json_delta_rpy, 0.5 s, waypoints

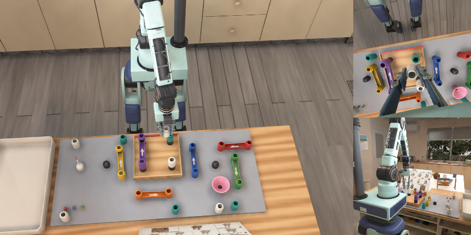R 397 46 172, 1 -1 -100, -10 99 -1, 31. Base. Camera 1231 16 1541, -55 5 -83, 7 100 1

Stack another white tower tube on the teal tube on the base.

{"arm": {"position": {"x": -17.2, "y": 18.1, "z": -15.5}, "rotation": {"roll": 0.5, "pitch": 0.3, "yaw": 0.0}, "grip": 0.00}, "base": {"forward": -0.2, "left": 0.0, "turn_left": 0.0}}
